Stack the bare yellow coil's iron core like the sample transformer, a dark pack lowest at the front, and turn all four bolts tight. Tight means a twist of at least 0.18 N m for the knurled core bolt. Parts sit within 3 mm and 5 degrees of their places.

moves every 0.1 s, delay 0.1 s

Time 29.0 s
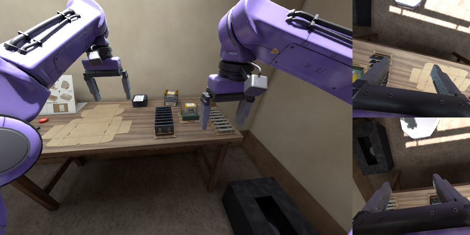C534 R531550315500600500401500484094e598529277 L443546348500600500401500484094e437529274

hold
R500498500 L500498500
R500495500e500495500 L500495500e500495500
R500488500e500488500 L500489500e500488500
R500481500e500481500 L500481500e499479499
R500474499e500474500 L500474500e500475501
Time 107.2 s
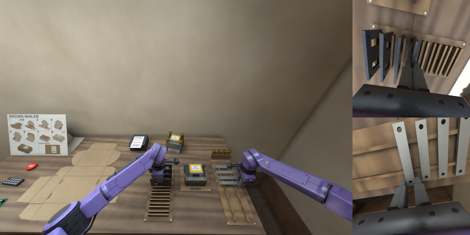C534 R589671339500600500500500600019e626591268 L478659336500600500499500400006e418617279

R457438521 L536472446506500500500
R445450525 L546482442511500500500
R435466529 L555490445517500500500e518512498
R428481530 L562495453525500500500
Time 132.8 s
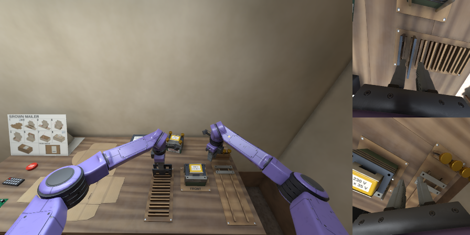C534 R555652365500600501572500570028e602602295 L479654353500600500499500400026e422587291

R552522487500457500500
R551525487500458500500
R546525488500461500500
R539522489500466500500
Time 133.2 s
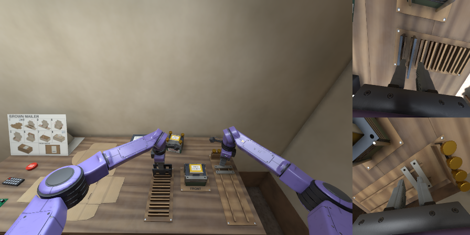C534 R572659360500600500530500595028e613600286 L478653353500600500499500400026e422587291

R529516492500475500500
R520511495500483500500
R512506497500490500500
R506503498
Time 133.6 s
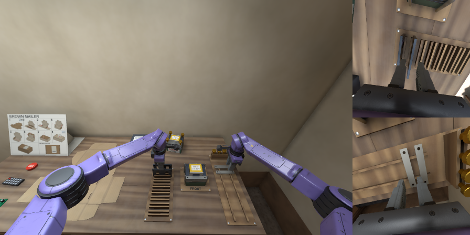C534 R580663358499600500505500600028e616599283 L478653353500600500499500400026e422587291

hold
hold
hold
R512517500500500499500 L500512500
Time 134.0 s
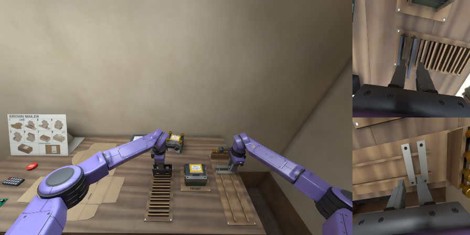C534 R582664358499600500500500600028e616599282 L478653353500600500499500400026e422587291

R522532500e500510495 L500524500
R525539499e499513494 L500531499
R519533500 L500528500
R511521500 L500519500
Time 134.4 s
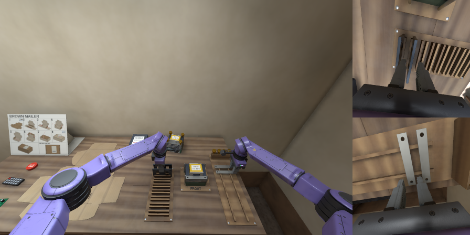C534 R588673358500600500500500600028e616602281 L479661353500600500499500400026e423590291

hold
L499504499500500500500
R500501499500500500472 L499501500500500500474
hold
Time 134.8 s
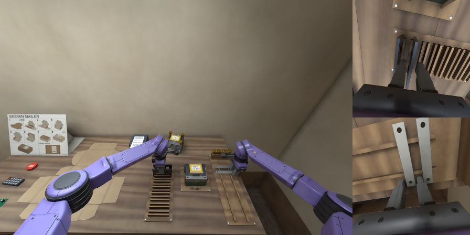C534 R589676358500600500500500600027e616603281 L479663353500600500499500400025e424592291

hold
hold
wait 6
L501500501e500508498
Le501520496
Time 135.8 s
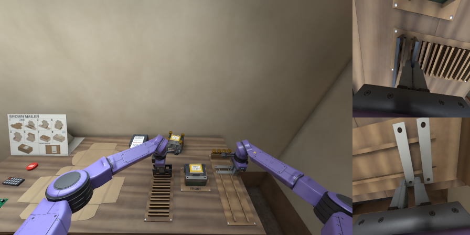C534 R589676358500600500500500600019e616603280 L478663353500600500499500400006e424592291

Le502530493
Le504536491
Le507537490
Le509536489
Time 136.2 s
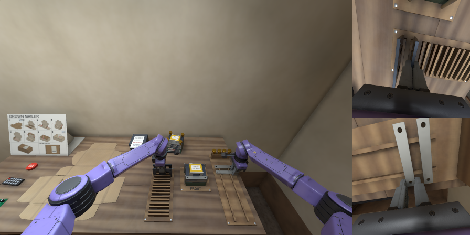C534 R589676358500600500500500600019e616602280 L479663353500600500499500400006e425598289

Le512535488
Le515533488
R500497500 L499497500e515527489
R500483500 L499484499
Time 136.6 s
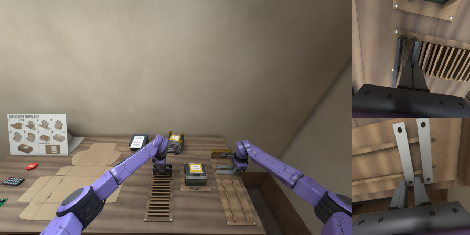C534 R589676358500600500500500600019e616602280 L479663353500600500499500400006e428609286

R497466500 L501470496
R488447501 L507460480501500500500
R476438501 L514459462502500500500
R463437501 L520469442503500500500e474508491
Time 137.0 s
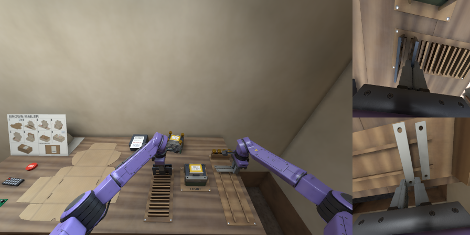C534 R588669358500600500500500600019e617600280 L479657352500600500499500400006e428611285

R451443502 L525480429503500500500
R439458502500500500500e482499524 L528489422504500500500
R430473503e475505528 L533493422506500500500
R424487503e468510531 L541495429512500500500
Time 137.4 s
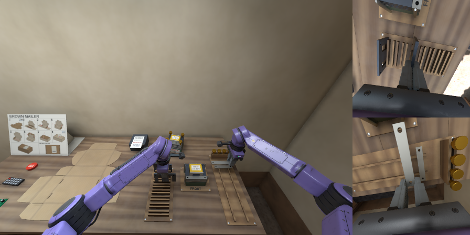C534 R576652359500600500500500600019e615596284 L486649335500600505500505400006e421614282

R423495503e464511532 L551497439519500500500
R428499503e464510529 L560498452527500500500
R437501502e466509525 L565499465533501499500
R452500502e472507519 L562499478537501499500
